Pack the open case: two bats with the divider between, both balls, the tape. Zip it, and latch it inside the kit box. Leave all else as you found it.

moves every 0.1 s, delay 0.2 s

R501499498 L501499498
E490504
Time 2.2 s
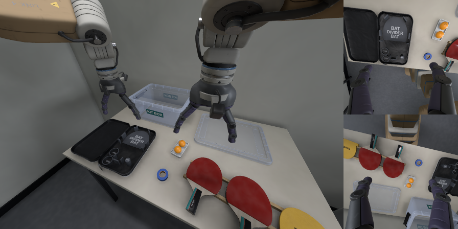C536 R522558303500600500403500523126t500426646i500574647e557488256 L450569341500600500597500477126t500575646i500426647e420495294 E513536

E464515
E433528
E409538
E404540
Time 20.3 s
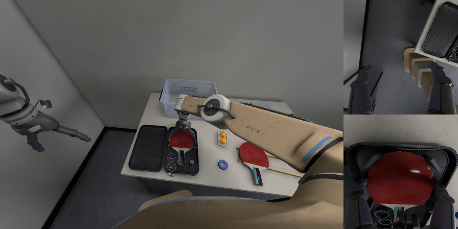C548 R518665345499599486600500492126t500417641i500581642e540566308 L406594296500600500597500526126t500575646i500426647e383505250 E485548

Rt500501501i500499501
Rt500502501
hold
hold
hold
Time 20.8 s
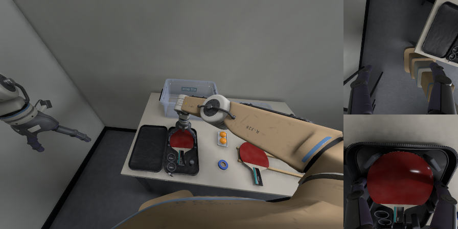C548 R518665344499599486600500492126t500417641i500583642e540567308 L406594296500600500597500526126t500575646i500426647e383505250 E485548

hold
hold
R502497497
R502496496
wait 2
R503498498
R503496498
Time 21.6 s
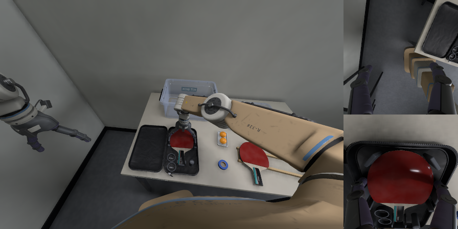C548 R518665344499599486600500492126t500417641i500583642e540566308 L406594296500600500597500526126t500575646i500426647e383505250 E485548

R502483497
R502468497
R504457497
R508453497500499500500t500498499i500501499
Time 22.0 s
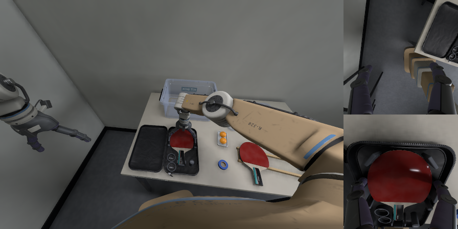C548 R518661344499599486600500491126t500417641i500583642e545559313 L406594296500600500597500526126t500575646i500426647e383505250 E485548

R520462496500497500500
R533473496501495500500
R548485497502493500500
R557494497503491500500
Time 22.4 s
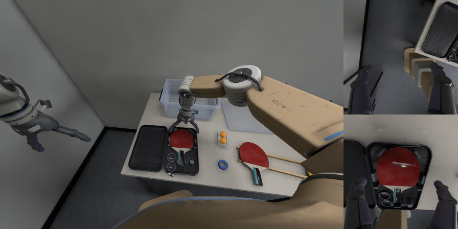C548 R524644344499599488600500495126t500416640i500583641e561545319 L406594296500600500597500526126t500575646i500426647e383505250 E485548

R560499497503491501500
R562499497503491501500
R561499497503491500500
R561499497503490500500
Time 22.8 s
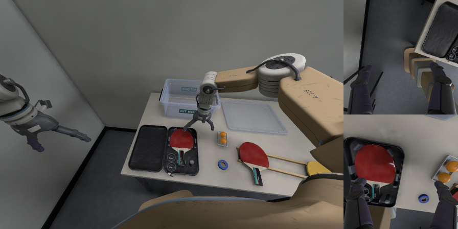C548 R547642343499600493600501507126t500416640i500584641e585541318 L406594296500600500597500526126t500575646i500426647e382505250 E485548

R560498497503490500500
R557500497503491500500
R544505498503494500500
R529509498502496500500
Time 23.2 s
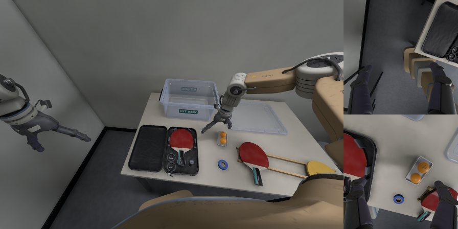C548 R573641343499600497598501522126t500416640i500584641e605538310 L405594296500600500597500526126t500575646i500426647e382505250 E485548

R513506498501498499500
hold
hold
hold
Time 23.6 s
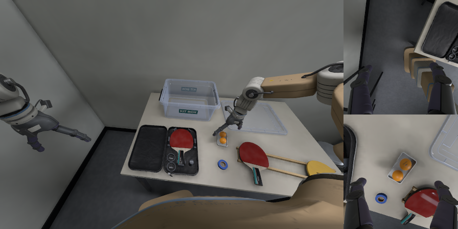C548 R584645343500600500596500527126t500416640i500584641e609540308 L405594296500600500597500526126t500575646i500426647e382505250 E485548

R500498499 L500499498
hold
B500497497
B500489487
B500478473
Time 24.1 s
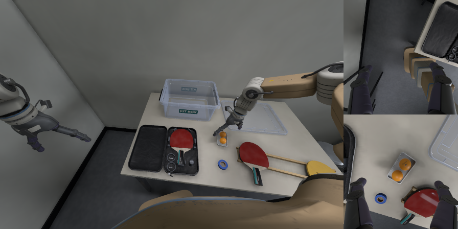C548 R584645343500600500596500527126t500416640i500584641e609540308 L405594296500600500597500526126t500575646i500426647e383505251 E485548

B499466459
B499455447
B498447438
B497442431
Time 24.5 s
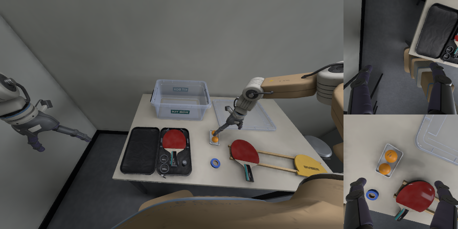C548 R585644343500600500596500527126t500416640i500584641e615540306 L406594296500600500597500526126t500575646i500426647e388505254 E485548

B497440428
B497438426
B497440428
B497445434
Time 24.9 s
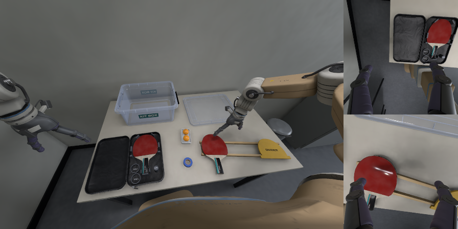C548 R584645342500600500596500527126t500416640i500584641e615540305 L406594296500600500597500526126t500575646i500426647e386505254 E485548

B498451442
B499462455
B500472466
B500484481
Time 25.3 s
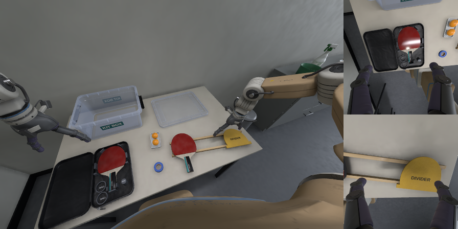C548 R583645342500600500596501527126t500416640i500584641e610540306 L405594296499600500597501526126t500575646i500426647e383505251 E485548

hold
hold
hold
hold
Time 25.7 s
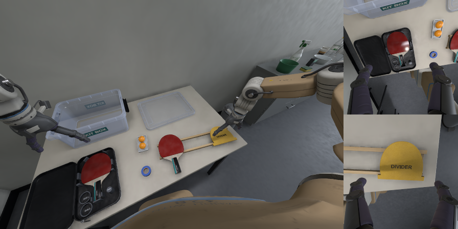C548 R583645342500600500596500527126t500416640i500584641e608540308 L404594296500600500597500526126t500575646i500426647e381505249 E485548

hold
R500508511
R498518520500501501500 L499499498
R498525517
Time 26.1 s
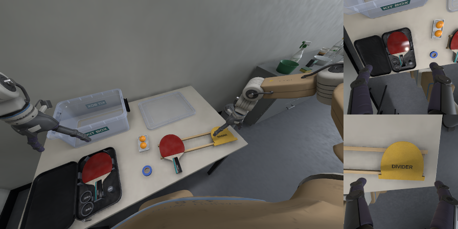C548 R584645343500600500596500527126t500416640i500584641e607541309 L405594296500600500597500526126t500575646i500426647e382505250 E485548

R499528509501500500500
R500526502
R500521499
R500516498
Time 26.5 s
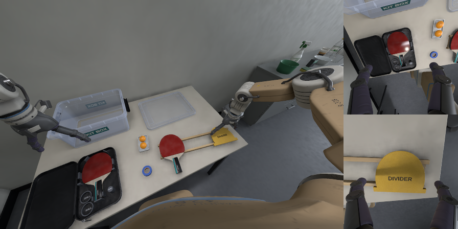C548 R584657350499600499596501526126t500416640i500584641e600549312 L405594296500600500597500526126t500575646i500426647e382505250 E485548

R500511499 L500499499
R500505499
hold
hold
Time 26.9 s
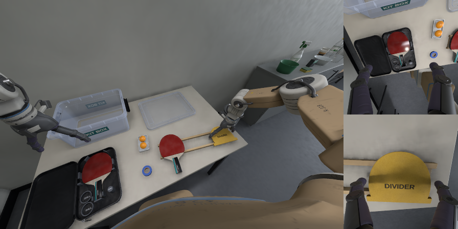C548 R584664350499600500596501526126t500416640i500584641e597554312 L405594296500600500597500526126t500575646i500426647e382505250 E485548

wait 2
Rt500513506i500489506
hold
Rt500511504i500489505
Rt500497499i500498501
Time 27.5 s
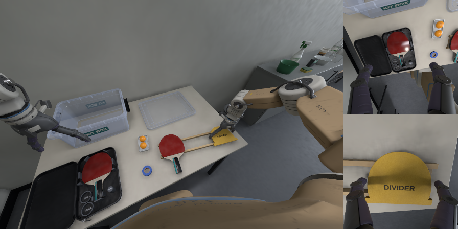C548 R584664350499600500596501526126t500421643i500580643e597554312 L405594296500600500597500526126t500575646i500426647e382505250 E485548

Rt500501500i500492503
Rt500505502i500486505
Rt500508503i500486505
Rt500511505i500484506
hold
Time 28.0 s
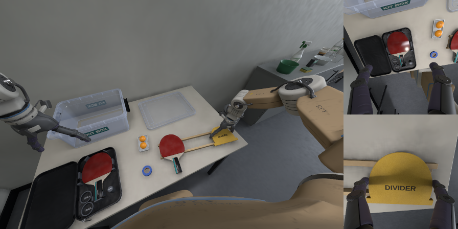C548 R584664350499600500596501526126t500422644i500577645e597554312 L405594296500600500597500526126t500575646i500426647e382505250 E485548

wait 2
R500492499
R500482499
R499468499
R496458498
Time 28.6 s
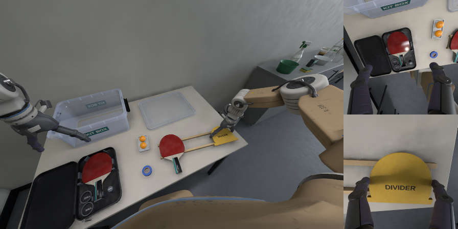C548 R584660350499600500596501526126t500422644i500577645e599551312 L405594296500600500597500526126t500575646i500426647e382505250 E485548

R485462497500502500500
R471474495499505500500
R456485495499508499500
R446494494499509499500
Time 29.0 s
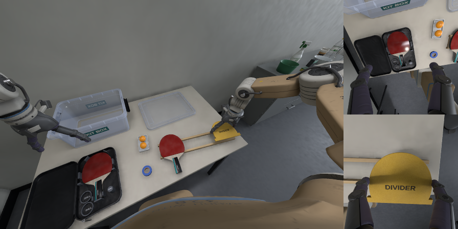C548 R577646349499600500597501523126t500422644i500577645e601542312 L405594296500600500597500526126t500575646i500426647e382505250 E485548

R441498493499510500500
R440498493499510500500
R441498493499509500500
R442498493500509500500
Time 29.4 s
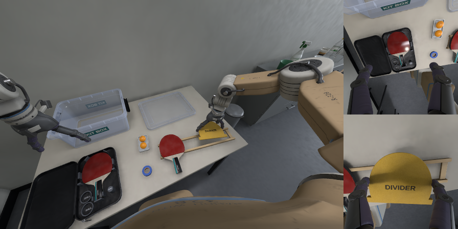C548 R553645347500600499600500509126t500422644i500577645e587544317 L405594296500600500597500526126t500575646i500426647e382505250 E485548

R441499493500510500500
R446500493500509500500
R457504495500507501500
R473508496500504501500
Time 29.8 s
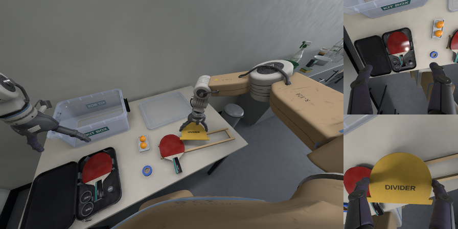C548 R528645344500600498600500495126t500422644i500577645e567547319 L405594296500600500597500526126t500575646i500426647e383505250 E485548

R488506498500502500500
Rt500511504i500486505
hold
hold
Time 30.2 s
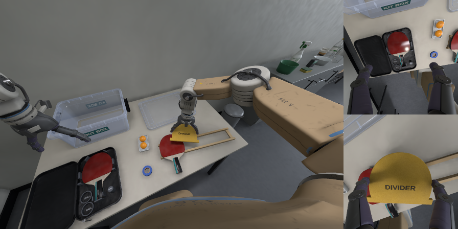C548 R521648344500600498600499490126t500422644i500577645e559550318 L406594296500600500597500526126t500575646i500426647e383505250 E485548

R501498499
hold
R501499499
R501499500
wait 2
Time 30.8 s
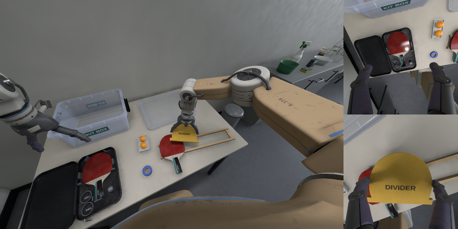C548 R521648344500600498600500490126t500423645i500577645e559550318 L405594296500600500597500526126t500575646i500426647e383505250 E485548

hold
B500503503
B500511513
B499522527
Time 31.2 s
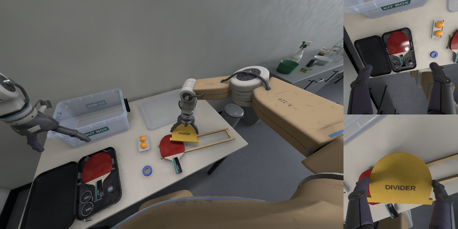C548 R521648344500600498600500491126t500423645i500577645e558550318 L405594296500600500597500526126t500575646i500426647e382505250 E485548

B498534540
B498545552
B497553562
B496558569
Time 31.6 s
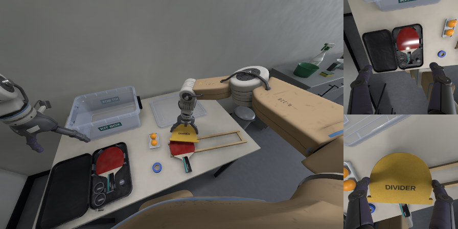C548 R520648344500600498600500491126t500423645i500577645e557550318 L404594295500600500597501526126t500575646i500426647e381505249 E485548

B496560572
B495562574
B495560572
B496554566
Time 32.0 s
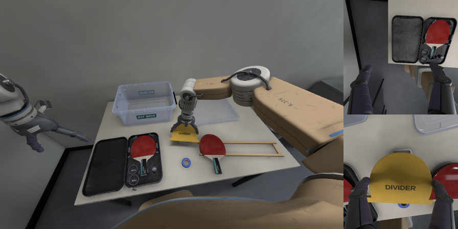C548 R521648344500600498600500491126t500423645i500577645e559550318 L406594295500600500597500526126t500575646i500426647e382505249 E485548

B497549559
B498539546
B499530535
B500517520
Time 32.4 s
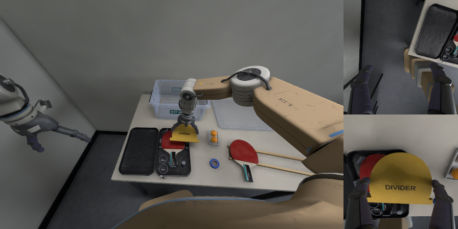C548 R522648344501600498600499490126t500423645i500577645e561550319 L406594296500600500597500526126t500575646i500426647e384505250 E485548

hold
hold
hold
hold
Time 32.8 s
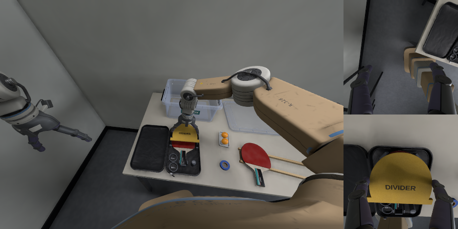C548 R522648344500600498600500490126t500423645i500577645e560550318 L406594296500600500597500526126t500575646i500426647e384505251 E485548

hold
hold
hold
hold
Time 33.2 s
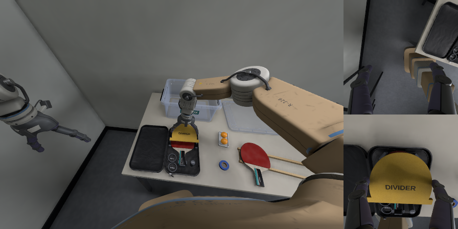C548 R521648344500600498600500491126t500423645i500577645e559550318 L406594296500600500597500526126t500575646i500426647e383505250 E485548

R500513499
R499526498499500501500
R499527498
R500521499
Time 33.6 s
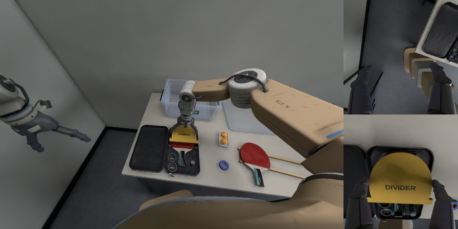C548 R520654344500600497600500490126t500423645i500577645e556554317 L405594296500600500597500526126t500575646i500426647e383505250 E485548

R501516498
R502513498
R501506499
Rt500509503i500490504
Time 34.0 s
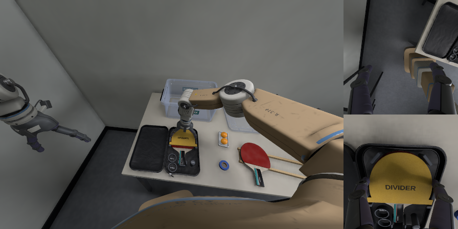C548 R520662344499600497600500491126t500423645i500577645e553560315 L405594296500600500597500526126t500575646i500426647e383505250 E485548

Rt500503501i500497501
Rt500499499i500501499
Rt500497498i500503498
R502499498t500496497i500504497
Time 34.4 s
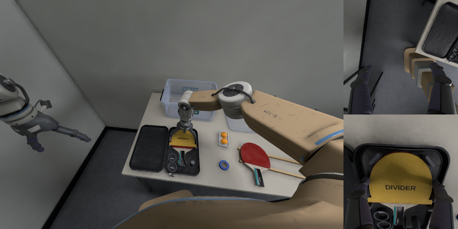C548 R520662344499600497600501491126t500422644i500579644e553560315 L405594296500600500597500526126t500575646i500426647e383505250 E485548

hold
Rt500497499i500501500
Rt500499500
Ri500499501
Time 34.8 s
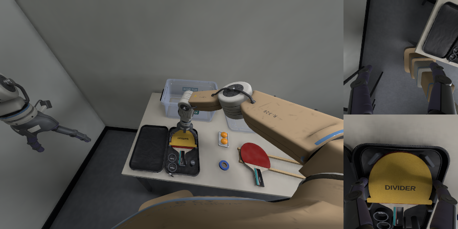C548 R520663344499600497600500491126t500417641i500582642e553560315 L405594296500600500597500526126t500575646i500426647e383505250 E485548

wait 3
Rt500501500
hold
R501499498
hold
hold
R501498498
hold
R501495499
R501482499
R503467498
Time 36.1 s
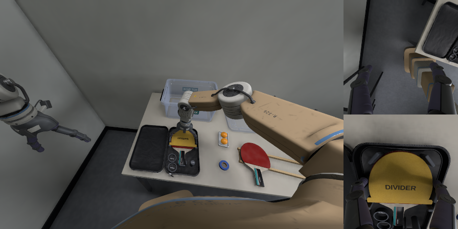C548 R520663344499600497600500491126t500418641i500581643e553560315 L405594296500600500597500526126t500575646i500426647e383505250 E485548

R510460495
R519461493t500496498i500504497
R536475490500502500500
R551488486500503500500
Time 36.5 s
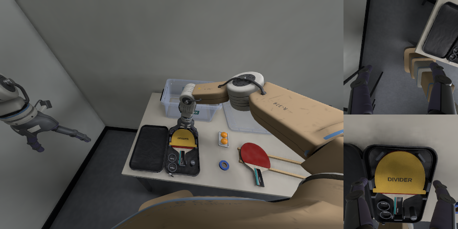C548 R522649343499600498600500491126t500418641i500581643e563549319 L406594296500600500597500526126t500575646i500426647e383505250 E485548

R560496483499503500500
R562498482499503500500
R562499483500503500500
R563499482500503499500
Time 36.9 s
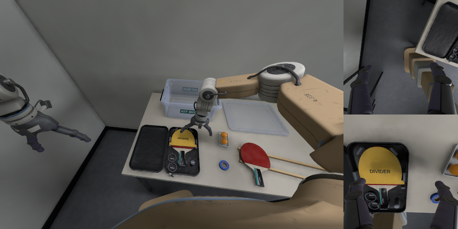C548 R544644337499600498599501487126t500414640i500585640e588546317 L405594296500600500597500526126t500575646i500426647e382505250 E485548

R562500482500503499500
R561499483500503499500
R561499483500503500500
R562499483500503500500
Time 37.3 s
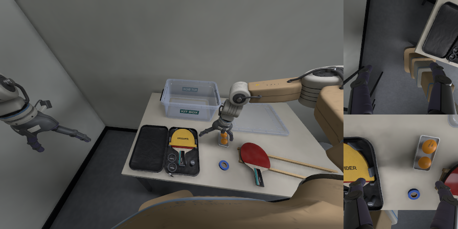C548 R570645330499600499598500482126t500414639i500585640e612545306 L405594296500600500597500526126t500575646i500426647e382505250 E485548

R561499483500503499500
R560499483500503499500
R562499482501503499500
R557500484501503499500
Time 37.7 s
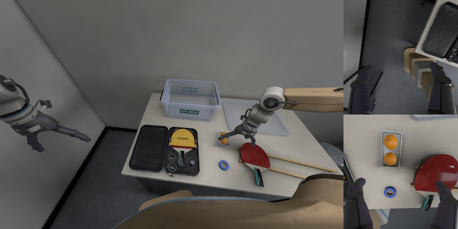C548 R597645324499600499597500478126t500414639i500585640e628544288 L405594296500600500597500526126t500575646i500426647e382505250 E485548

R544504487
R529508491500501500500
R514506495
hold
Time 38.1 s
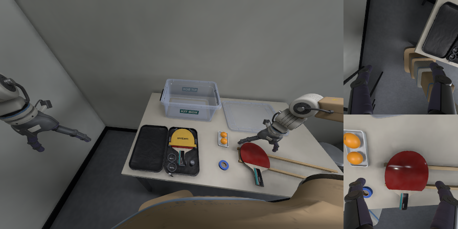C548 R619647318499600500597501475126t500414639i500585640e635544277 L405594296500600500597500526126t500575646i500426647e382505251 E485548

hold
R499498499
hold
hold
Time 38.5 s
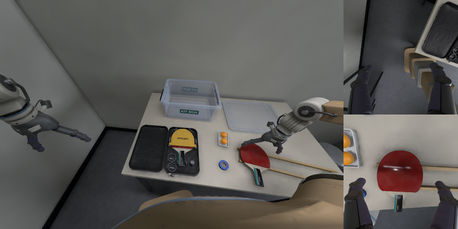C548 R622648317499600500597501474126t500414639i500585640e635544277 L405594296500600500597500526126t500575646i500426647e382505251 E485548

R498498499
R497498500
hold
hold
hold
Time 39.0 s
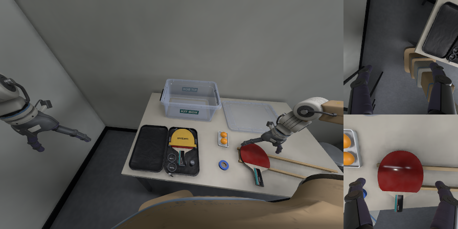C548 R621648318500600500597500474126t500414639i500585640e635544277 L405594296500600500597500526126t500575646i500426647e382505250 E485548

R500513498500501499500
R500528498500502499500
R500528499
R500522499
R499516499
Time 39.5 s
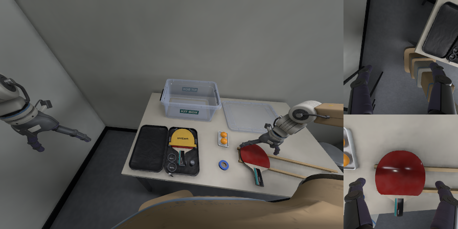C548 R621656317500600499596500473126t500414639i500585640e632547282 L405594296500600500597500526126t500575646i500426647e382505251 E485548

R499512498
hold
R499500499
hold
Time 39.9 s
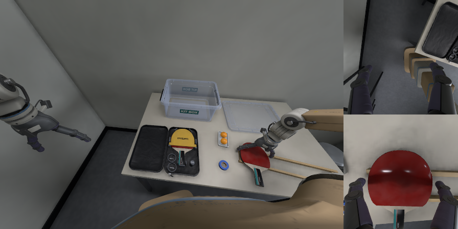C548 R621663317500600500596500472126t500414639i500585640e630549284 L405594296500600500597500526126t500575646i500426647e382505250 E485548

hold
Rt500509505i500495503
Rt500513507i500489507
Ri500489507
Rt500498499i500500499
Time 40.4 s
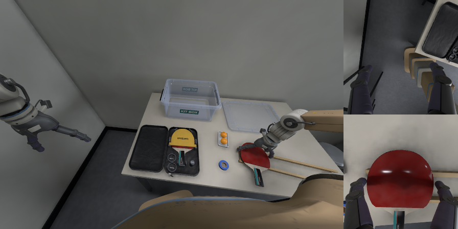C548 R621663317500600500596500473126t500421643i500582642e630549284 L405594296500600500597500526126t500575646i500426647e382505250 E485548

Rt500510503i500480506
Rt500525506i500458508
Rt500538507i500442506
Rt500537507
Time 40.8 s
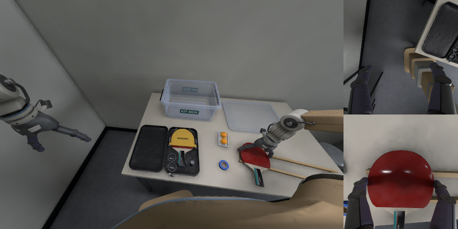C548 R621663317500600500596500472126t500424644i500578643e630549284 L405594296500600500597500526126t500575646i500426647e382505250 E485548

Rt500538507i500441506
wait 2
R500491498
R500481499
R499467500
